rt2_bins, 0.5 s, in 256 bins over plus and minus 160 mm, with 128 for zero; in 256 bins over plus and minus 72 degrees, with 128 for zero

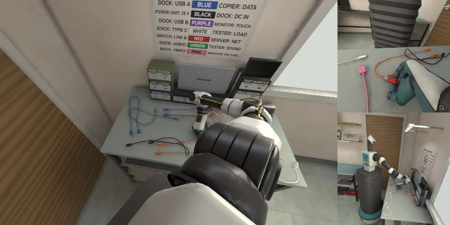R 120 -501 802, -49 0 -87, 0 100 0, 12, tips 17 28 107, 18 66 108, 6 43 74, -10 40 66, -21 39 60. Base. Head -50 50. Camera 44 -66 1493, 40 -49 -78, -77 -64 1

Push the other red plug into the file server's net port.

0 128 128 126 128 128 128 243 128 132 128 129 124 128 128 128 128 128 128 128 128 128 128 128 128 128 128 128
